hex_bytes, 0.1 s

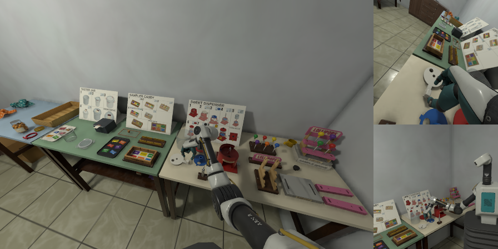R 12 616 506, -6 99 -13, -92 0 39, 22, tips 15 21 124, 16 72 125, 6 44 74, -10 40 66, -22 39 59. Base. Camera 681, 0 59 81, 100 -1 0

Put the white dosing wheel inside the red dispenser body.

800800800800800800C348017DE8028018258018008008007FC7FF80D800800800800800800
